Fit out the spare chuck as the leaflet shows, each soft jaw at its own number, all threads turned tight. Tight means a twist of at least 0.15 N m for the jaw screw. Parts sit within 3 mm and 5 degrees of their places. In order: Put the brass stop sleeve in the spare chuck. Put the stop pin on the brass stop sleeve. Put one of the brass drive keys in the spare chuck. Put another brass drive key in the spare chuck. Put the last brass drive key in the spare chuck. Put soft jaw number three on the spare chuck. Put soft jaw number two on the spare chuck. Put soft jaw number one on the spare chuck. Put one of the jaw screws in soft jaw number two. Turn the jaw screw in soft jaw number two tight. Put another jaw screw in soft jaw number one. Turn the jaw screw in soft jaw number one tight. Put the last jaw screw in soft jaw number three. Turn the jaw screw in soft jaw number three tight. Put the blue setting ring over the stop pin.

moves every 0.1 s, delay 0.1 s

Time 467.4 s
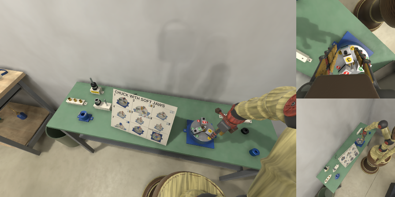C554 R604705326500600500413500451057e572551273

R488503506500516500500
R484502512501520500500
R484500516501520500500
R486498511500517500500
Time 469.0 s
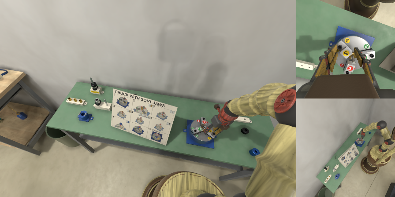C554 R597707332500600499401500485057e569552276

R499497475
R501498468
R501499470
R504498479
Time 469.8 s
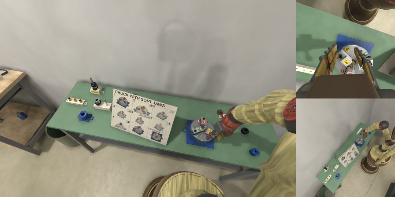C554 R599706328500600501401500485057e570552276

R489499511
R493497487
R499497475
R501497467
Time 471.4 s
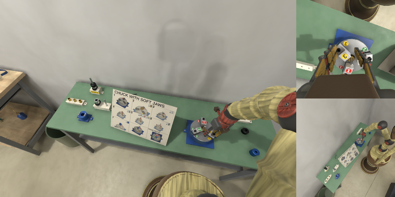C554 R597706325500600501401501485058e568550270

R507501493
R503500517
R498499537
R490499531
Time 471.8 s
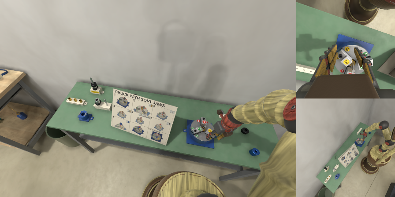C554 R599706328500600501401500485057e570552276

R488499510
R493498487
R499497475
R501498468
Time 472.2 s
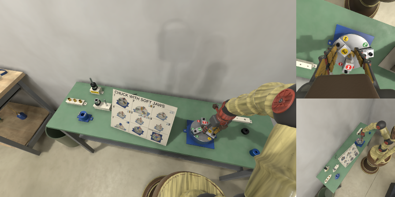C554 R597706330501600500401501485059e568551273

R501498470
R504499479
R507498493
R503499518
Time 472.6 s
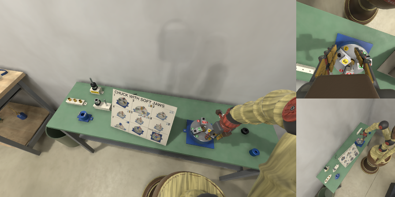C554 R598706322500600501401500485057e569550270

R497499538
R490499532
R489499510
R493497487
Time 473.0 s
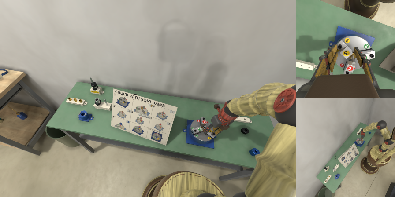C554 R597707332500600499401500485057e569552276

R499497475
R501498468
R501499469
R505500479
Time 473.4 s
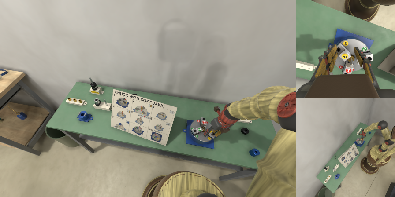C554 R597706325501600501401501485059e568550271

R507500494
R503500518
R497499537
R490499531
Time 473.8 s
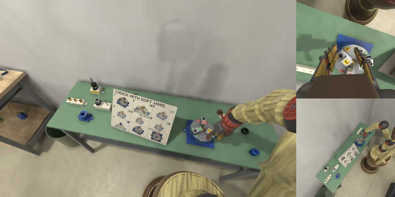C554 R599706328500600500401500485057e570552276

R488498510
R493497487
R499497475
R501498467
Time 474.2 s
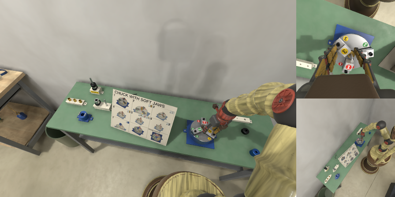C554 R597706330501600500401501485059e568551273

R501499469499500501500
R507500481499495501500
R512501493499491500500
R513500503499488500500
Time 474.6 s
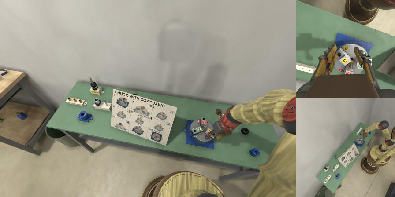C554 R599706322500600501402500480057e570550271

R510499507499487500500
R506499506500487500500
R505498505500487500500
R504498505500487500500
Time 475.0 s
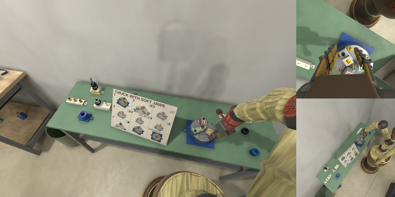C554 R603707325500600500407500463057e572551273

R503498505500488500500
R501499503500492500500
hold
hold
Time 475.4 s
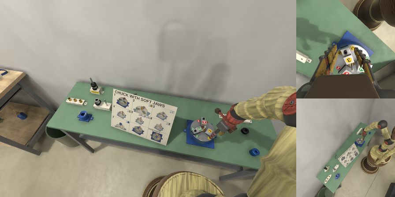C554 R604706327499600499413499451057e573552274

hold
hold
hold
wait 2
R500498498501500500460
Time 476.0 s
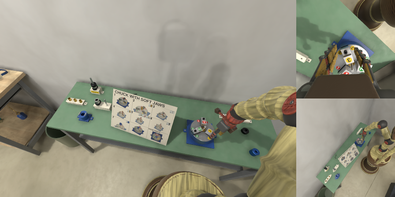C554 R604706327500600500413499451057e573552274

R500498498501500500460
R500499498500500500460
R500499499
hold
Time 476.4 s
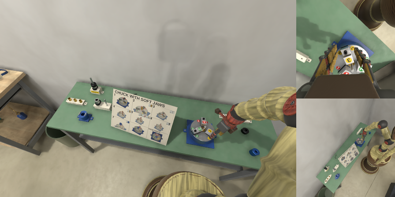C554 R604706327499600500413499451055e573552274

R500498500500500500460
R500498499500500500460
R500498499500500500460
hold
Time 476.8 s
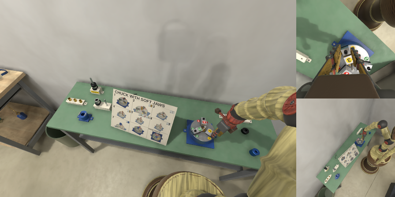C554 R604706327499600500413499451023e573552274

R499499499
hold
hold
R499499499501503499500
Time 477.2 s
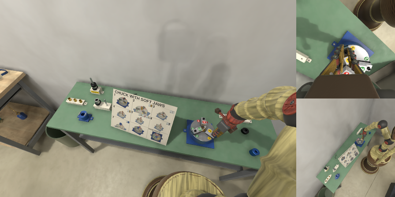C554 R604706327499600500413499451011e573552274

R499499499501509499500
R499499499501513500500
R499499499500515501500
R499499499500516500500
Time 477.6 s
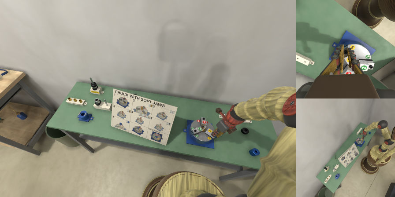C554 R604706327500600501407500464011e572552274

R499499499500516500500
R499499499500514500500
R500499499500511500500
R500499499500496500500
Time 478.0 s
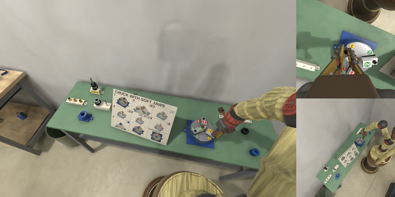C554 R604706327500600500402500482011e572552274

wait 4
R500499499500500500540
R500499499500500500540
R500499499500500500540
R500499499500500500540
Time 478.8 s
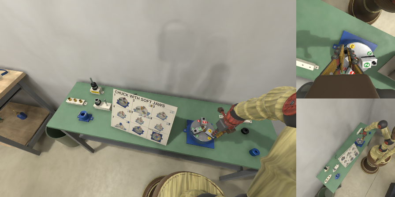C554 R604706327500600500403500476011e572552274

R500499499500500500540
R500498499500500500540
R499498499500500500536
hold
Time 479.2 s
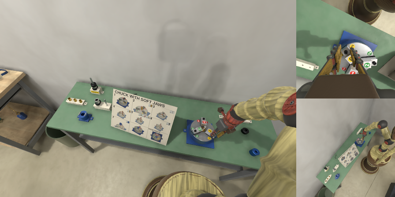C554 R604706327500600500403500475037e572552274

hold
hold
hold
hold
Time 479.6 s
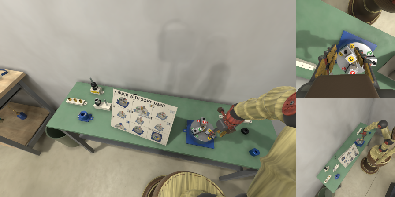C554 R604706327500600500403500475060e572552274

R501495498
R503487498
R512481495
R527481490
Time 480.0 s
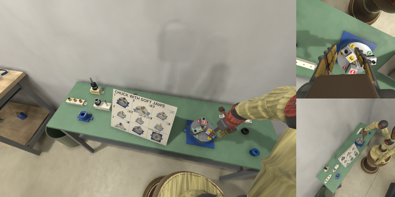C554 R606702326500600500403500476060e572550271

R543486485500499500500
R555491482500498499500
R561495480500498499500
R562497478500498499500
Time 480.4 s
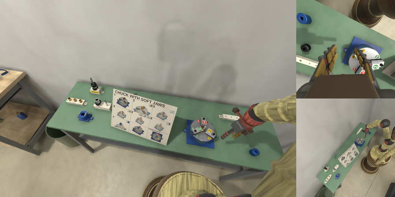C554 R625699320500600501404500474060e579550268

R562498478500498499500
R562499479499498499500
R561503479499498499500
R560509480499498499500
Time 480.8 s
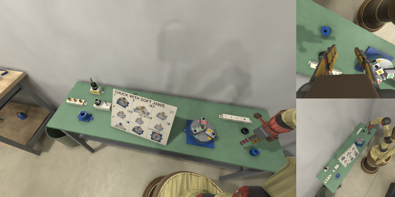C554 R650699312499600501404499471060e592554267

R555517481500498498500
R546526484500498498500
R532531488
R516529494
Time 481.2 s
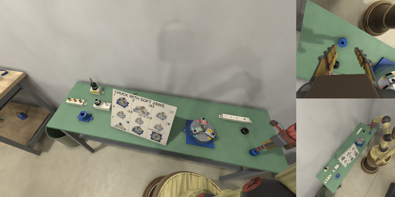C554 R668709306499600501405499469060e605563268

R505521498
hold
hold
hold
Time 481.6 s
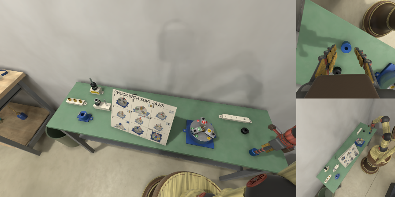C554 R670714305500600501405500469060e608567269

hold
hold
R499499500
hold
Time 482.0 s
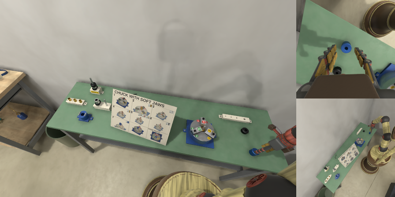C554 R670715305500600500405500469060e608567270

R498499501
hold
hold
hold
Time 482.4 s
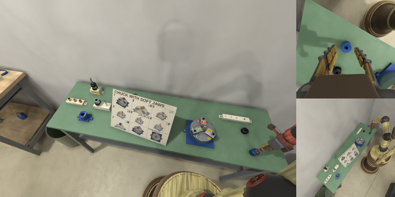C554 R669715306500600500405500469060e609567270

R497508500
R496517502
R495521502499499500500
R498516502
R498509500
